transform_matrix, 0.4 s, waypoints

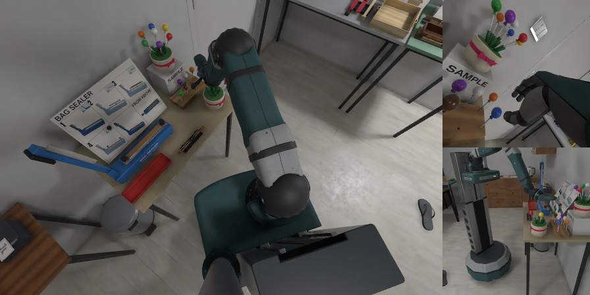R 789 46 179, 48 -2 -88, 87 9 48, 35, tips 15 22 124, 21 72 125, 4 72 125. Camera -2 157 938, 40 -11 -91, -27 -96 0
matrix: -0.070 0.873 0.483 0.789 0.996 0.089 -0.015 0.046 -0.056 0.480 -0.876 0.179; gripper: 0.035; thumb: 0.015 0.022 0.124; index: 0.021 0.072 0.125; middle: 0.004 0.072 0.125

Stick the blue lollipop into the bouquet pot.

matrix: -0.102 0.844 0.526 0.822 0.987 0.154 -0.055 0.048 -0.128 0.513 -0.849 0.113
